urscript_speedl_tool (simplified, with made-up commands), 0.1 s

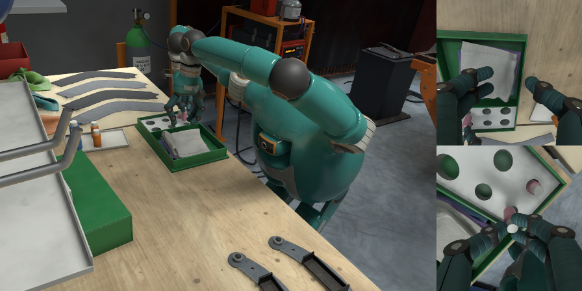R -81 558 1200, 10 99 3, 33 -6 94, 3, tips 0 -10 144, 12 11 146, -12 10 146. L -70 499 988, -11 99 0, -85 -9 -51, 39, tips 0 29 145, 12 -28 146, -12 -28 146. Base. Camera 654, 4 51 86, 100 -7 0

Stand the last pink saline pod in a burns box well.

right: speedl(in_tool([-0.012, 0.020, 0.037, 0.00, 0.00, 0.00]), a=5)
right: rq_move(255)
right: set_thumb([0.000, 0.000, 0.000])
right: set_index([0.000, 0.000, 0.000])
right: set_middle([0.000, 0.000, 0.000])
left: speedl(in_tool([0.000, 0.000, 0.000, 0.00, 0.00, 0.00]), a=5)
left: rq_move(175)
left: set_thumb([0.000, 0.000, 0.000])
left: set_index([0.000, 0.000, 0.000])
left: set_middle([0.000, 0.000, 0.000])
set_base([0.000, 0.000, 0.00])
